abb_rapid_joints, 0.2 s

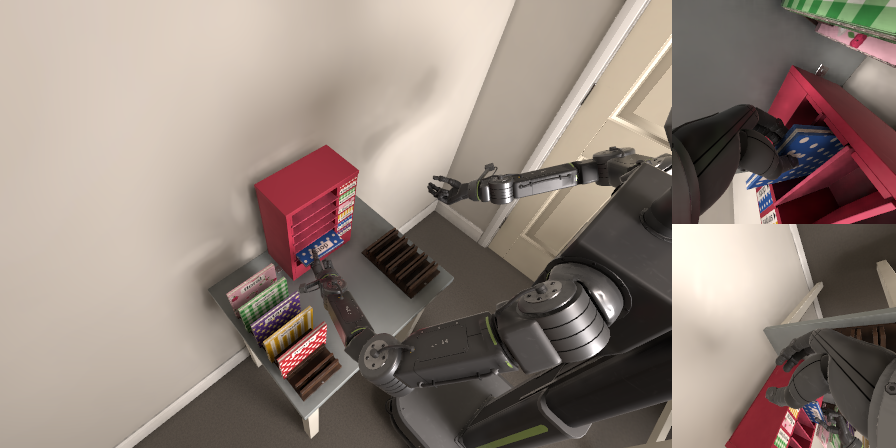R joints 26 57 -65 112 -12 -32 -112, 525 -179 232, 89 42 14, 15 0 -99, 29, tips 13 18 105, 20 61 106, 5 60 105, -8 33 55, -18 32 50. L joints 31 39 -62 64 -39 3 -83, 622 237 116, 91 -41 11, -8 11 99, 6, tips 13 -27 104, 23 -45 104, 7 -47 105, -8 -34 48, -17 -32 45. Torso joints 854. Base. Camera 147 619 1076, 43 -42 -80, -67 -75 4
T_ROB_R: MoveAbsJ [26.3,56.6,-65.0,112.4,-11.9,-31.6,-112.2], vmax, fine, tool0;
T_ROB_R: g_MoveTo 29.3;
T_ROB_R: Set_thumb [12.6,18.4,104.6];
T_ROB_R: Set_index [20.4,60.7,105.5];
T_ROB_R: Set_middle [5.4,59.9,105.1];
T_ROB_R: Set_ring [-8.0,33.3,55.1];
T_ROB_R: Set_little [-18.0,32.4,50.0];
T_ROB_L: MoveAbsJ [31.3,38.6,-62.1,63.7,-39.1,3.1,-83.2], vmax, fine, tool0;
T_ROB_L: g_MoveTo 5.9;
T_ROB_L: Set_thumb [12.6,-27.2,104.3];
T_ROB_L: Set_index [23.2,-44.7,103.9];
T_ROB_L: Set_middle [7.0,-46.8,104.8];
T_ROB_L: Set_ring [-8.1,-34.1,48.1];
T_ROB_L: Set_little [-17.3,-32.2,45.3];
Set_torso [854.4];
Set_base [0.0,0.0,0.0];

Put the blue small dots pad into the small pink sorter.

T_ROB_R: Set_thumb [12.8,18.7,104.1];
T_ROB_R: Set_index [20.3,60.6,105.5];
T_ROB_R: Set_middle [5.4,60.0,105.2];
T_ROB_R: Set_little [-17.9,32.4,50.0];
T_ROB_L: MoveAbsJ [31.3,38.3,-61.6,63.2,-39.2,3.3,-83.4], vmax, fine, tool0;
T_ROB_L: g_MoveTo 0.0;
T_ROB_L: Set_thumb [16.8,-58.7,89.2];
T_ROB_L: Set_index [17.2,-32.5,98.0];
T_ROB_L: Set_middle [4.2,-32.2,96.9];
T_ROB_L: Set_ring [-8.2,-34.3,47.6];
T_ROB_L: Set_little [-16.9,-32.3,45.6];
